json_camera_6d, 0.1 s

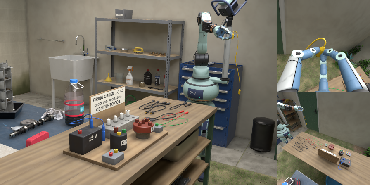R 633 -389 2062, 48 45 -76, -87 11 -48, 6, tips 0 -21 146, 5 2 146, -6 2 146. Base. Camera 1491, 3 -97 -24
{"arm": {"position": [0.633, -0.389, 2.062], "rotation": [0.132, -0.888, -0.441, -0.868, 0.111, -0.484], "gripper": 0.006, "thumb": [0.000, -0.021, 0.146], "index": [0.005, 0.002, 0.146], "middle": [-0.006, 0.002, 0.146]}, "base": [0.000, 0.000, 0.000]}

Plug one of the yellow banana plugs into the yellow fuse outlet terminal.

{"arm": {"position": [0.635, -0.389, 2.062], "rotation": [0.133, -0.888, -0.441, -0.868, 0.110, -0.484], "gripper": 0.011, "thumb": [0.000, -0.008, 0.140], "index": [-0.014, -0.008, 0.133], "middle": [0.014, -0.008, 0.133]}, "base": [-0.005, 0.011, -0.017]}
